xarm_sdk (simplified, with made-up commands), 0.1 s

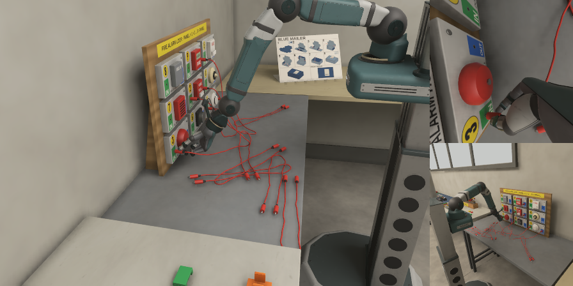R 674 293 881, 75 60 -28, -7 -35 -94, 1, tips 15 36 124, 16 59 126, 6 45 63. Base. Camera 155 1236 1442, 34 -83 -45, -93 -36 -4
arm.set_servo_cartesian([674.4, 292.9, 881.3, -106.6, -12.5, -47.9])
arm.set_gripper_position(5)
arm.move_thumb(15.4, 36.1, 123.9)
arm.move_index(15.6, 58.7, 125.8)
arm.move_middle(6.5, 44.7, 62.8)
base.move(0.0, 0.0, 0.0)

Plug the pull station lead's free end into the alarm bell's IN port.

arm.set_servo_cartesian([677.4, 292.3, 882.1, -106.9, -15.1, -45.1])
arm.set_gripper_position(0)
arm.move_thumb(17.5, 49.7, 119.1)
arm.move_index(17.8, 45.3, 121.2)
arm.move_middle(6.4, 44.7, 63.4)
base.move(0.1, 0.0, 0.0)
